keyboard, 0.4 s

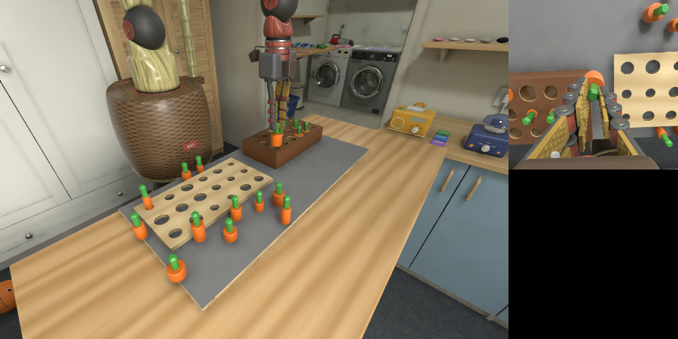R 58 245 611, 1 100 -2, -68 -1 -73, 13. Camera 419, -1 55 83, 100 2 0

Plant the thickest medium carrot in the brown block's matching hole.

> a20 r14 w86 x12
